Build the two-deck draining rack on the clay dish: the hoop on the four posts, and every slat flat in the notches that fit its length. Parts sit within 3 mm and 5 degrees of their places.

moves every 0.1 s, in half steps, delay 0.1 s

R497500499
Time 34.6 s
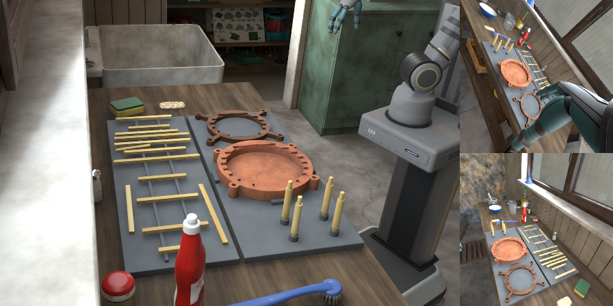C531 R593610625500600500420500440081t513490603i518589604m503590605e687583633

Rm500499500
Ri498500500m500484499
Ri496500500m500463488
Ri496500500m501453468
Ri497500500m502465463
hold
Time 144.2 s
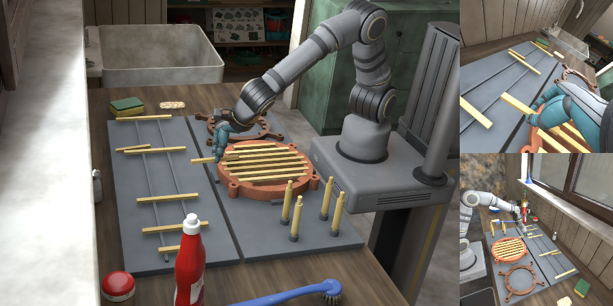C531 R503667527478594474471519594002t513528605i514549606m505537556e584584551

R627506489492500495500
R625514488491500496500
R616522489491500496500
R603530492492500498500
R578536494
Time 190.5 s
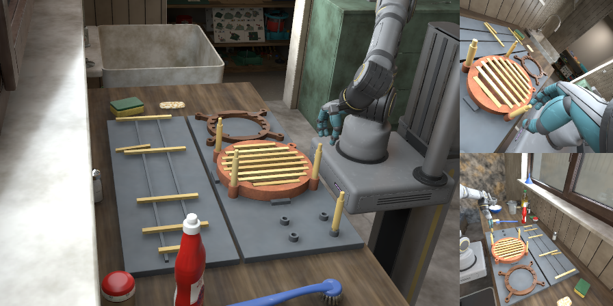C531 R569645520500600500465500594029t513519605i520560606m505560605e607576569

R515498384500474500500
R514510386499474498500
R513522388497474499500
R510536402497476499500
R510546421498480501500
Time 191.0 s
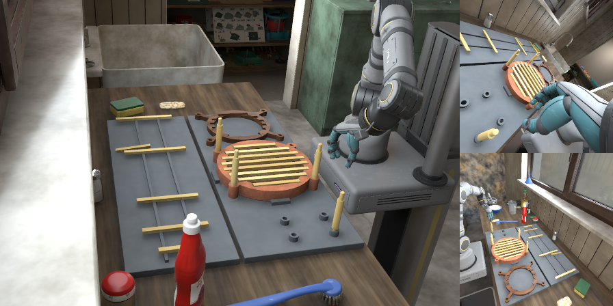C531 R573646494500600501447500585029t513519605i520560606m505560605e600580551

R505550452498486501500
R502544477
R500530496
R498516501
hold
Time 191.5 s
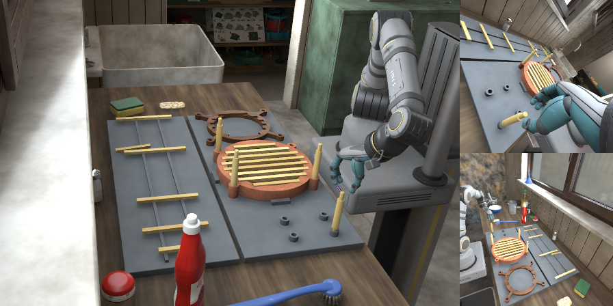C531 R574655486500600500440500580029t513519605i520560606m505560605e598585541

R498502501
hold
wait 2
R497510502
R495520503
R495534503
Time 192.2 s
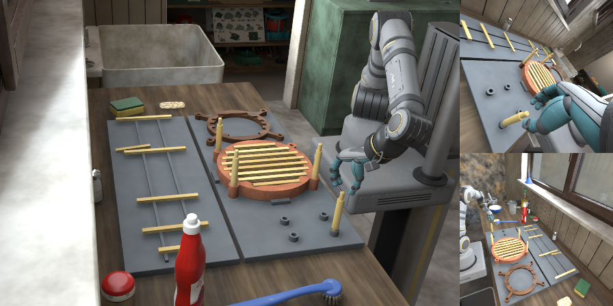C531 R574656486500600500440500580029t513519605i520560606m505560605e598585541

R498540504
R498540504
R499534503
R498526501
R498518501
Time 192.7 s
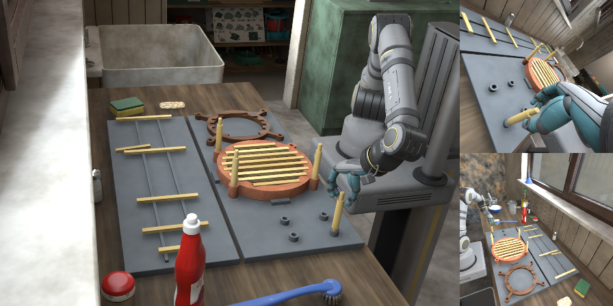C531 R574664486500600500440500580029t513519605i520560606m505560605e597586539

hold
hold
hold
Rt500504500i500496500m500497500
Rt500507500i500494500m500495500
Ri500494500m500495500
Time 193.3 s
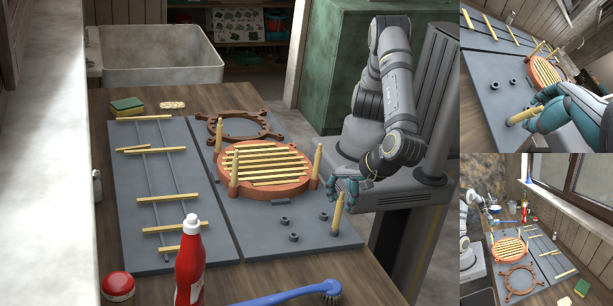C531 R574666486500600500440500580029t513519605i520560606m505560605e597587538

Rt500505500i500494500m500495500
Rt500505500i500494500m500495500
Rt500505500i500494500m500495500
Rt500505500i500494500m500495500
Rt500500499i500499500
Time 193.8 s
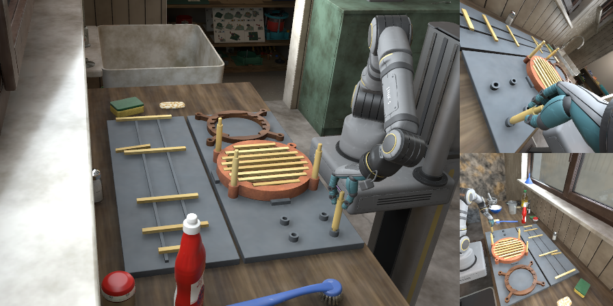C531 R574666486500600500440500580011t513527605i520551606m505552606e597587538

Rt501506498i499497499m500498499
Rt501511497i499496498m500497498
Rt501511497
R499494503i499495498
R499488503m500496498
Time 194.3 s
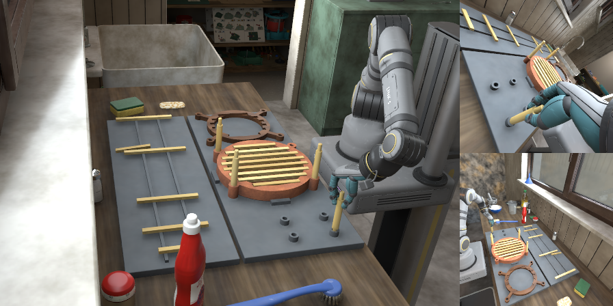C531 R574666486500600500440500580009t513528605i520549606m505551606e597587538

R498474501
R497460502
R491444512500504500500
R485432526500512500500
R475432546500522500500i499494498
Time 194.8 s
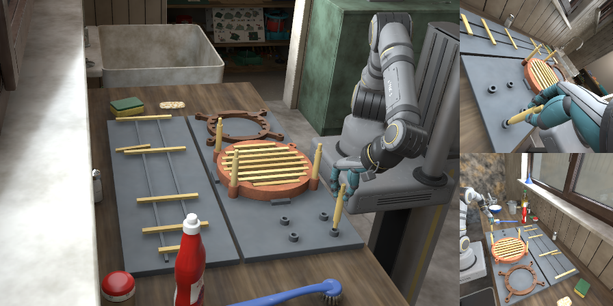C531 R573660486500600500441500581009t513529605i520549606m505551605e597585540

R466440566500532500500t501510497
R461454581502538499500
R462464590502542499500
R461470597500542500500
R462474606500542500500
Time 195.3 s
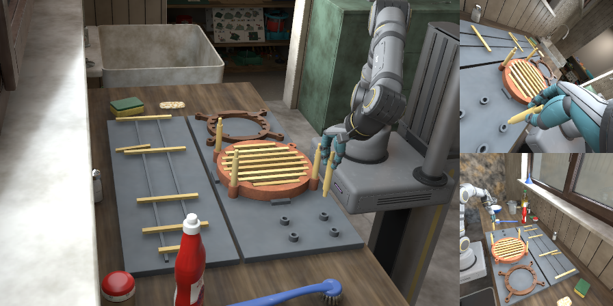C531 R567649498500600500458500591009t513529605i521549606m505551605e598580550

R465480611500540500500
R468484614500540500500
R471488617502540499500
R475492619502540499500
R480496619502540499500
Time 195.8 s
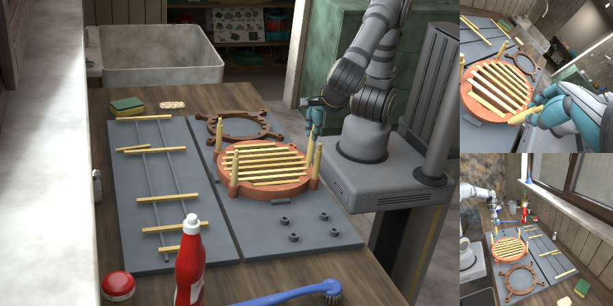C531 R559644524500600499491501600009t513529605i521549606m505551605e602577564

R484500618501540502500
R489502618501540502500
R494506615501540502500
R497512608502540499500
R500516602502540499500e516502530
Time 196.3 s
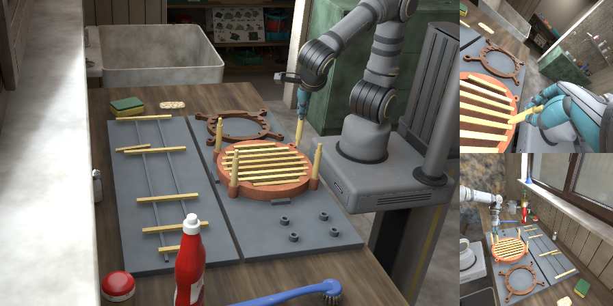C531 R556644548499600499519501598009t513529605i521549606m505551605e609576575

R503524595502538499500
R506532588500534500500
R506538567500526500500
R506540543500516500500
R501534521
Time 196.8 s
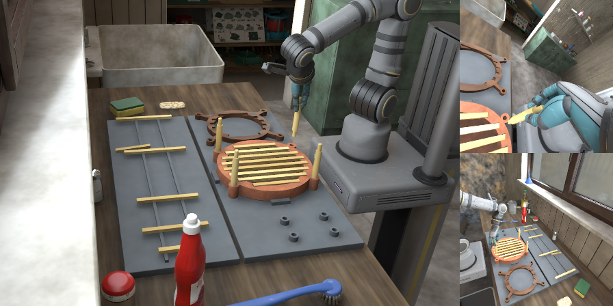C531 R557650570500600499548501588009t513529605i521549606m505551605e612577580

R499526510
hold
hold
hold
hold
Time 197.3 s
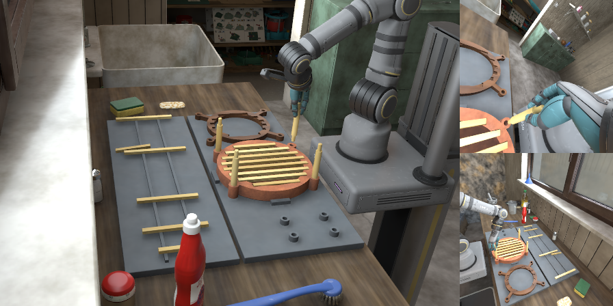C531 R557655573500600500550500586009t513529605i521549606m505551605e612577579

hold
R499500498
hold
hold
R497500499
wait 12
R498502501
R497506502502500499500
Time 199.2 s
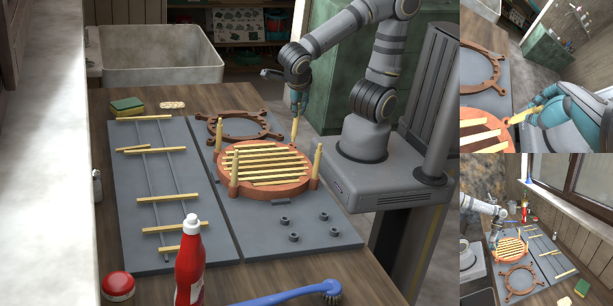C531 R557655573500600500550500586009t513529605i521549606m505551605e611577579

R495510503503502498500
R495512503
R497512502
R498512501
R500512500
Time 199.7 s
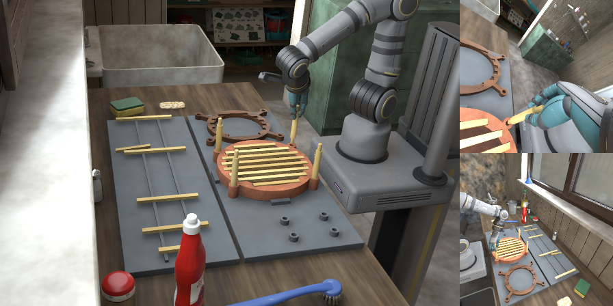C531 R557657573501600501551499586009t513529605i521549606m505551605e610576578

R498512501
R498512501
R498512501
R498514501
R498514501
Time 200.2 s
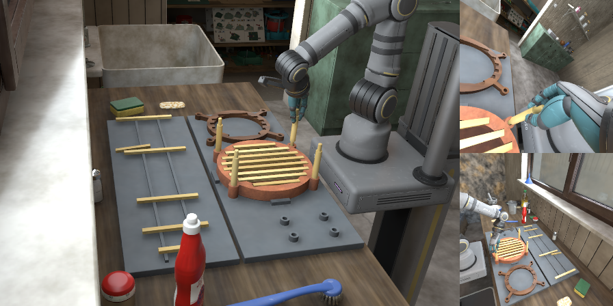C531 R557660573501600501551499586009t513529605i521549606m505551605e608576577

R498512501
R500512500
R500510500
hold
hold
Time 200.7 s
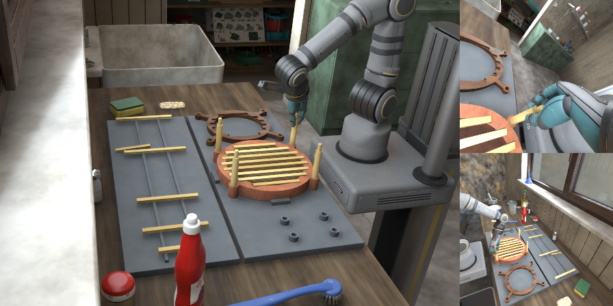C531 R557663573501600501551499586009t513529605i521549606m505551605e607576576

hold
Rt501507498i499496499m500497499
Rt500503500i500499500m500499500
Rt500499500i500501500m500501500
Rt500499500i500501500m500501500
Rt500498500i500502500m500502500
Rt500498500i500502500m500503500
Rt500495500i500507500m500506500
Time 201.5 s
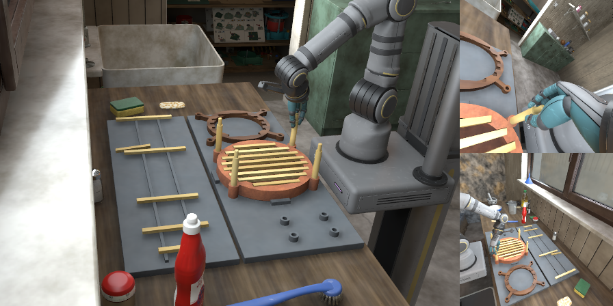C531 R557663573501600501551499586012t513527605i521551606m505552606e607576576

Rt500492500i499509500m500508500
Rm500506500
Ri499504499
hold
hold
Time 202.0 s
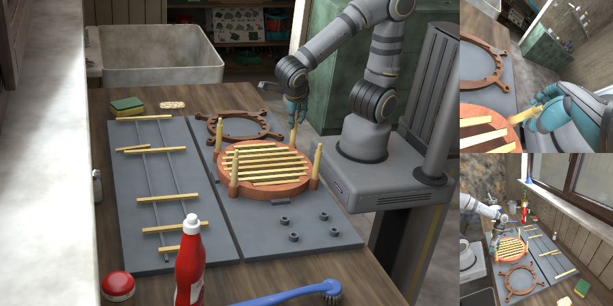C531 R557663573501600501551499586029t512519605i520560606m505561606e607576576

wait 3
R498498501
hold
R498496501
R498492501
R498482501
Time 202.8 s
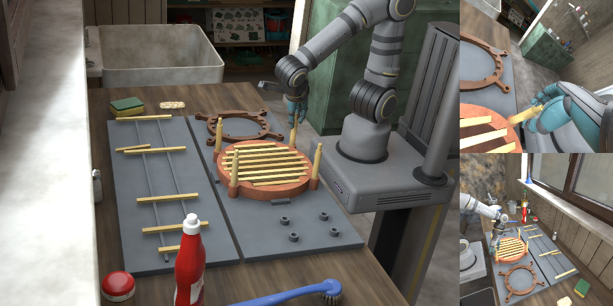C531 R557663573501600501551499586030t512518605i520561605m505561606e607576576

R498470501
R496452500500498500500
R489440505500496500500
R458452519498486501500
R428476536496474500500
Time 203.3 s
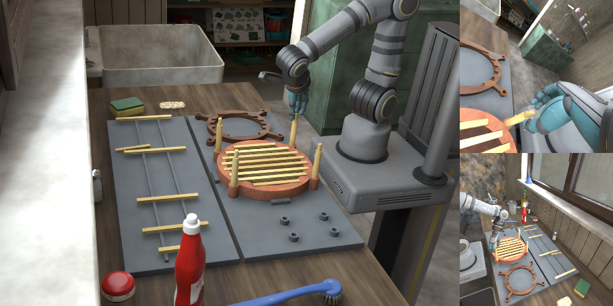C531 R557656573500600501551499586030t512518605i520561605m505561606e610577578

R408510545494464501500
R408532545494458501500
R419544541493456504500
R431548536493456504500
R444550530492456503500
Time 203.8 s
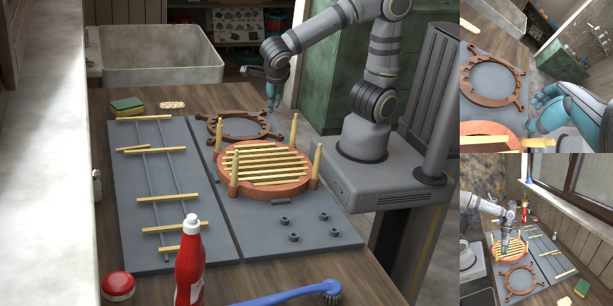C531 R539656582500600497527503596030t512518605i520561605m505561606e604576574

R454548524494456501500
R461548520494456501500
R467548516492456503500
R472550515493460500500
R477550512493466500500
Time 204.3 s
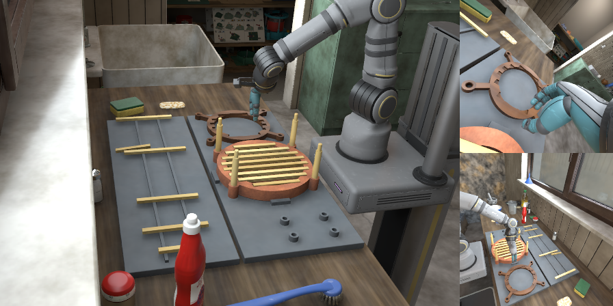C531 R529667587501600491494509599030t512518605i520561605m505561606e599577572

R482550509496474500500
R490544506496482500500
R493532504
R497520502
hold
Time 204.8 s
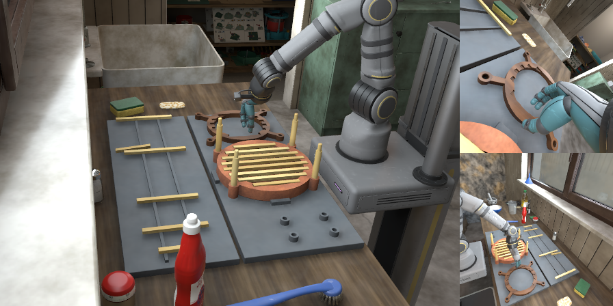C531 R526677588503599488475513596030t512518605i520561605m505561606e594577569

hold
hold
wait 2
R498512501501498502500t500497499i500502500m500502499
R497526502
R497536502t500498500m500502500
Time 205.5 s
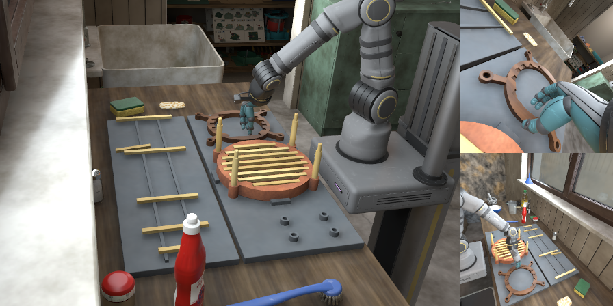C531 R525678588503599488475512596031t512518605i520561605m505561605e593578569

R497536502
R498530501
R498522501
R500514500
hold
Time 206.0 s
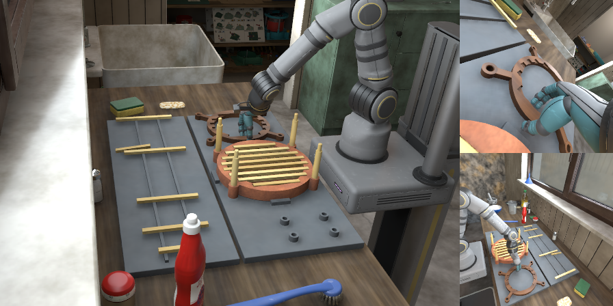C531 R525685589503599488474512596035t512516605i520563605m505563605e588579566

hold
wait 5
Rt500506500i500496500m500495500
hold
Rt500506500i500496500m500495500
Rt500505500i500496500m500495500
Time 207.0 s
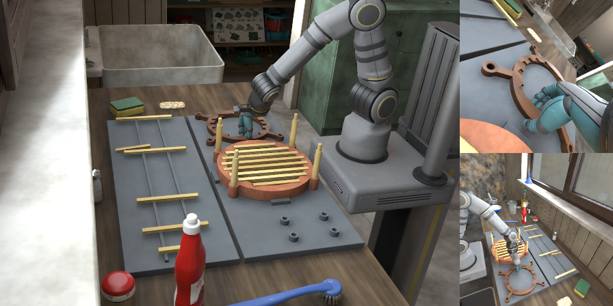C531 R525686589503599488474512596028t512520605i520560605m505560605e587580565

Rt500505500i500496500m500495500
Rt500505500i500496500m500495500
Rt500504499i500499500m500498499
Rt501511497i500497499m500495498
Rt502518494i499493498m499492496
Rt502519493i499492497m499491496
Rt502519493i499491497m499489496
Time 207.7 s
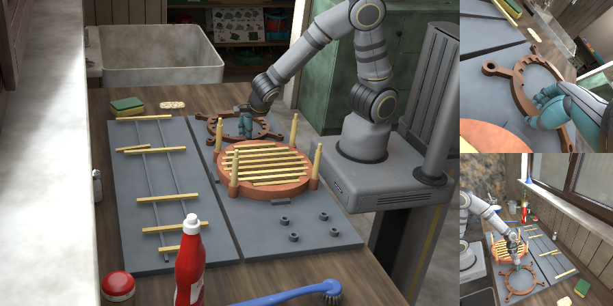C531 R525686588503599488474512596018t512525605i520556605m506556605e587580565

hold
Ri499491498
hold
hold
Rt503518494
Rt504518494m500490496
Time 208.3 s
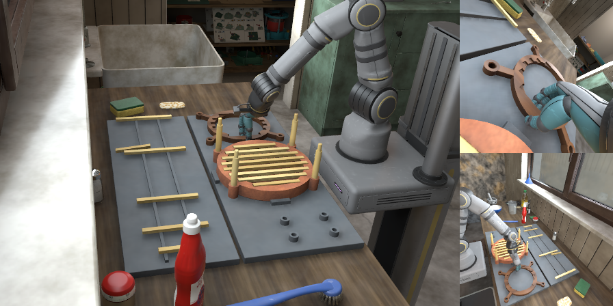C531 R525686589503599488474512596017t512526604i520556605m505555605e587580565

hold
hold
hold
Rt502519493
hold
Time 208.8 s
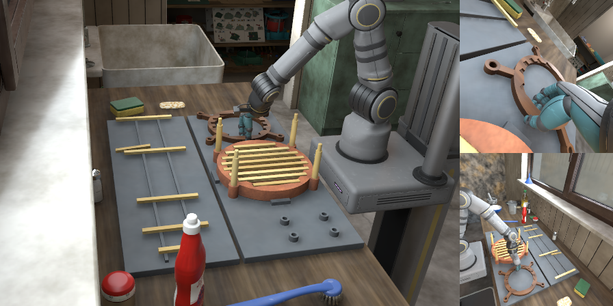C531 R525686588503599488474512596017t514525604i520556605m506555605e587580565

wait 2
R501496502
R501488502
R500474500
R498460501
R499440498502500499500
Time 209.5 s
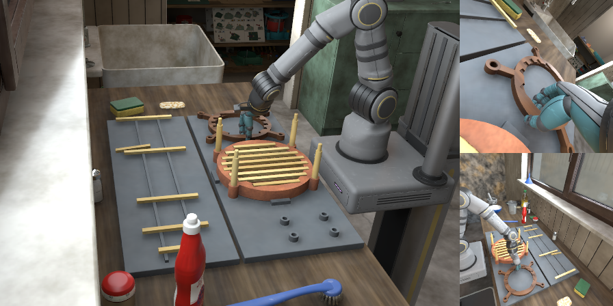C531 R525685589503599488474512596017t514526604i520556605m506555605e589579566

R501422494
R504404483
R506394472503500501500
R509394457
R513398445503500501500
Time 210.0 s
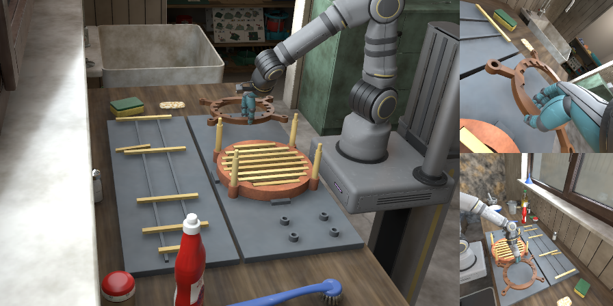C531 R526667586503599489474511596017t514526604i520557605m506555606e601576573

R518408430503500501500
R521416421504500500500
R522428411504500500500
R523438401
R524452395503500501500
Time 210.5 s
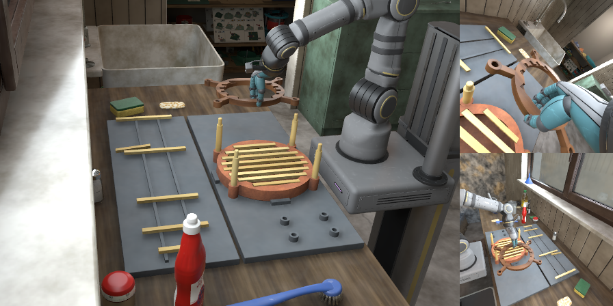C531 R530647571502600491474509596017t514526604i520557605m506555606e609576577

R527462391504500500500
R527472389
R529482388504500500500
R529496388504500502500
R527508389504500502500
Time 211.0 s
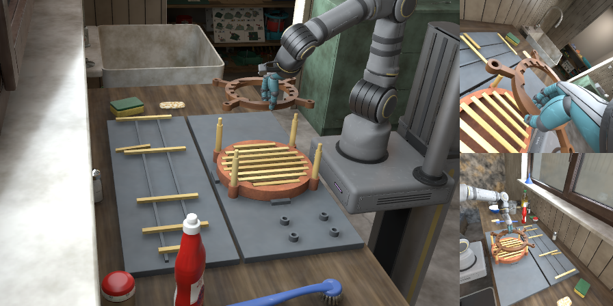C531 R536639550501600493474507596017t514526604i520557605m506555606e606576573

R525524400503500501500
R520536415503500501500
R514542444
R507542470
R501530490
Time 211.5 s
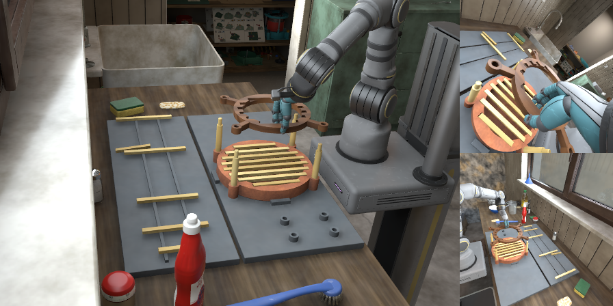C531 R542644526500600496474504597017t514526604i520557605m506555606e599577562

R499518498
R499508503
hold
R499500503
hold
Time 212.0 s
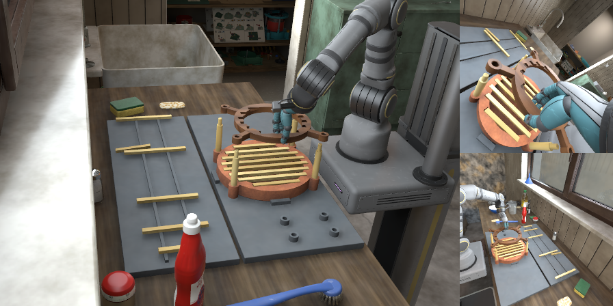C531 R542649525500600496474504597017t514526604i520557605m506555606e598578561

hold
R498500501503494501500
R498502501504488500500
R498508501504486500500
R498514501503490501500
R500516500503494501500
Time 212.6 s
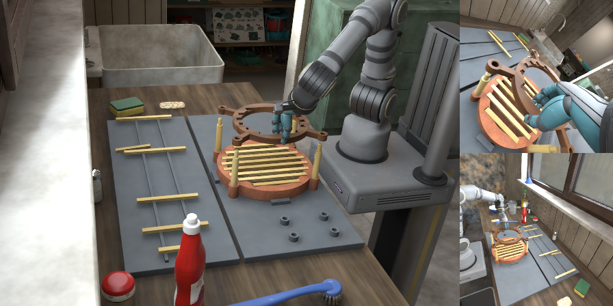C531 R542650525500600498469502595017t514526604i520557605m506555606e598578561

R500516500
R498514501
R499512503
R499510503
R498510501
